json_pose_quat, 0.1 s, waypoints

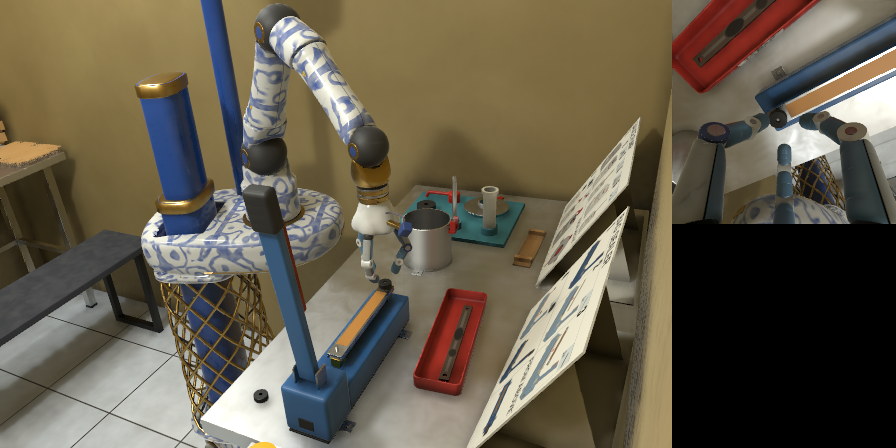R 361 -316 935, 3 -4 -100, -98 -21 -2, 40, tips 0 -27 147, 25 14 146, -24 14 147. Base. Camera 476 -1286 1533, -17 88 -45, 98 15 -10
{"arm": {"position": [0.361, -0.316, 0.935], "rotation": [0.007, 0.779, -0.627, 0.023], "gripper": 0.040, "thumb": [0.000, -0.027, 0.147], "index": [0.025, 0.014, 0.146], "middle": [-0.024, 0.014, 0.147]}, "base": [0.000, 0.000, 0.000]}

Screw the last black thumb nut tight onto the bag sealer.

{"arm": {"position": [0.324, -0.336, 0.960], "rotation": [0.056, 0.891, -0.443, 0.082], "thumb": [0.000, -0.028, 0.147], "index": [0.024, 0.014, 0.146]}, "base": [0.001, 0.000, 0.000]}
